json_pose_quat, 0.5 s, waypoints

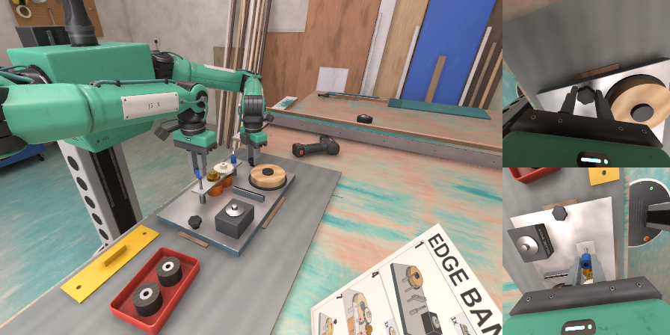R 473 -35 953, 0 0 -100, -100 0 0, 19. L 502 238 863, 0 -1 -100, 89 -45 0, 34. Base. Camera 891 -487 1317, -41 75 -51, 88 48 -1
{"right": {"position": [0.473, -0.035, 0.953], "rotation": [0.000, -0.705, 0.709, -0.001], "gripper": 0.019}, "left": {"position": [0.502, 0.238, 0.863], "rotation": [0.002, 0.851, 0.525, -0.003], "gripper": 0.034}, "base": [0.000, 0.000, 0.000]}

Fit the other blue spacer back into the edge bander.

{"right": {"position": [0.474, -0.035, 0.936], "gripper": 0.000}, "left": {"rotation": [0.001, 0.851, 0.525, -0.002], "gripper": 0.025}}
